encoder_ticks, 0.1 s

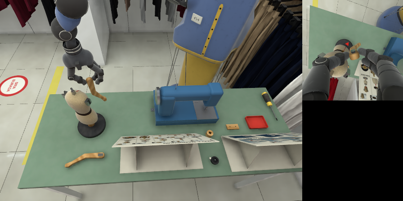R joints 130 32 -130 94 -74 33 5, 813 -273 310, -4 -2 -100, -76 65 2, 29, tips 0 -20 175, 15 24 178, -15 38 175. Torso joints 629. Base. Camera 1094 238 904, -49 -30 -82, -55 83 3
3527,2406,566,3112,1209,2425,2102,29,0,-20,175,15,24,178,-15,38,175,629,0,0,2048

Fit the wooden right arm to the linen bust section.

3528,2347,561,3086,1225,2453,1955,13,0,-14,173,15,14,175,-15,38,175,629,0,0,2048
